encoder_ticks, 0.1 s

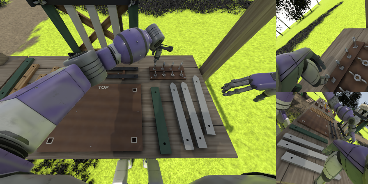R joints 97 102 -86 102 128 -72 -84, 314 -430 991, 0 0 -100, 27 96 0, 96, tips 15 -12 123, 21 106 124, 4 106 125, -13 107 122. L joints 89 -1 -73 59 39 -62 39, 618 -117 919, -1 1 -100, -93 37 1, 20, tips 15 -29 124, 24 -64 126, 7 -65 125, -10 -40 66. Torso joints 463. Base. Head 0 60. Camera 138 0 1333, 50 0 -87, 0 -100 0
3154,3212,1067,3208,3509,1230,1088,96,15,-12,123,21,106,124,4,106,125,-13,107,122,3063,2036,1221,2717,2495,1337,2489,20,15,-29,124,24,-64,126,7,-65,125,-10,-40,66,463,0,0,2048,2049,2734

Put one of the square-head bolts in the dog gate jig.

3154,3212,1067,3208,3509,1230,1088,96,15,-12,123,21,106,124,4,106,125,-13,107,122,3041,2040,1214,2719,2474,1360,2501,20,15,-28,124,23,-64,125,7,-65,126,-10,-40,66,463,0,0,2048,2049,2732
